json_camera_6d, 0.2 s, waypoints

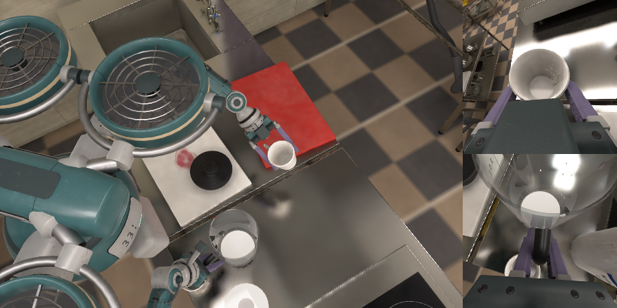R -43 303 1073, 47 4 88, 67 63 -39, 18. L 159 11 1120, 65 69 30, -74 66 9, 70. Camera 1204, -8 -45 -89
{"right": {"position": [-0.043, 0.303, 1.073], "rotation": [0.573, -0.774, -0.268, 0.671, 0.631, -0.388], "gripper": 0.018}, "left": {"position": [0.159, 0.011, 1.120], "rotation": [0.134, 0.285, -0.949, -0.744, 0.661, 0.094], "gripper": 0.070}}

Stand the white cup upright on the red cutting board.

{"right": {"position": [-0.042, 0.303, 1.073], "rotation": [0.573, -0.775, -0.268, 0.671, 0.631, -0.390], "gripper": 0.000}, "left": {"position": [0.164, -0.006, 1.150], "rotation": [0.271, 0.211, -0.939, -0.669, 0.743, -0.026], "gripper": 0.060}}
